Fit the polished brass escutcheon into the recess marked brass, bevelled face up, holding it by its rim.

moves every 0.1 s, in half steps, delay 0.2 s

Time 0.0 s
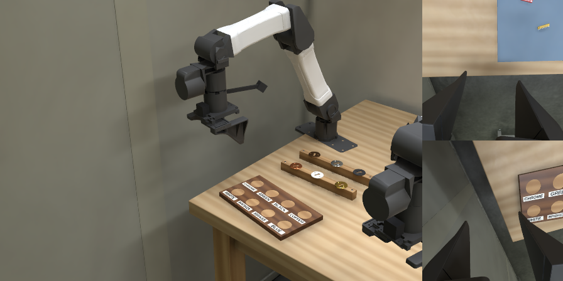C528 R506682590502600501556500417075 L589683467501600501556500417075

hold
R510502495
R525502488500498500493
R549504480500496500500
R574504468499494501494
R592506458499494504500
R603508452499494504495
R607512450497492503500
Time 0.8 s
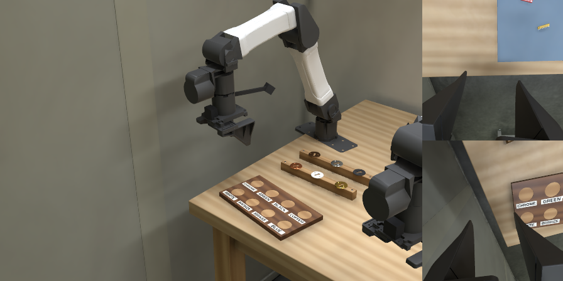C528 R517683584502600501559500419062 L589683467501600501556500417075

R610514453497492503494
R609512454499492504500
R610510456500492503495
R609510454499492501500
R610514456499492501500
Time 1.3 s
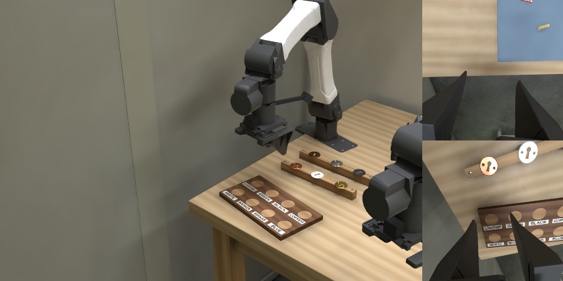C528 R541686573500600499564500423046 L589683467501600501556500417075

R610518456499492504500
R612520454499492504500
R601522457
R585526465500494503497
R560532480501494501497
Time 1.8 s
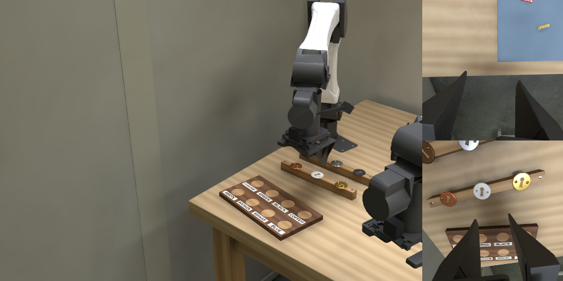C528 R562689564498600498568499426046 L589683467501600501556500417075

R534534491
R514530500
R503524500
R500516500
hold
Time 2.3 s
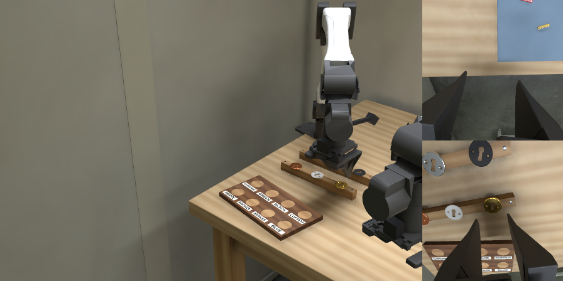C528 R572694560498600498570500428043 L589683467501600501556500417075

hold
R499508501
R499522501
R499534501501502499500
R500540503
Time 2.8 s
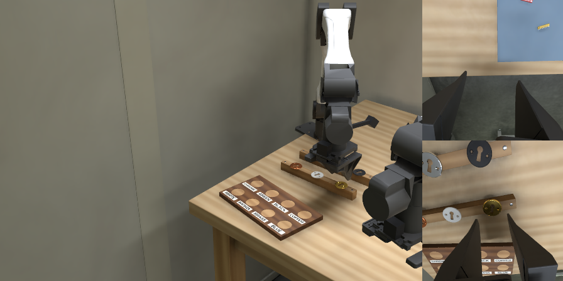C528 R572696560498600497570499428043 L589683467501600501556500417075

R500538503500502497500
R501528501
R500520500
hold
hold
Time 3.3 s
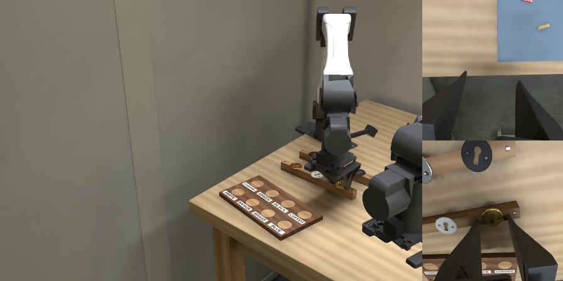C528 R572702561499600497569498428043 L589683467501600501556500417075

R500512500500500500483
hold
hold
hold
hold
R499512501500502500493
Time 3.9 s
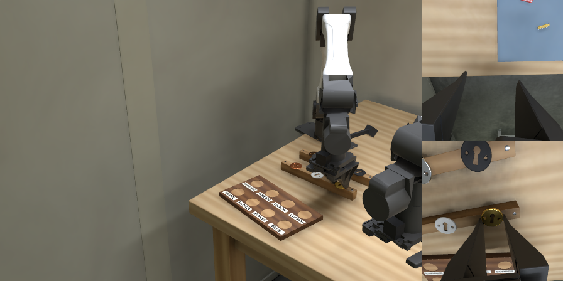C528 R572702560499600497569498428031 L589683467501600501556500417075

R499512501500502500504
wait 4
R489498498500498500500
R476482491499494501500
R447468475496488504500
R421462456492484506500
R401464445490480507500
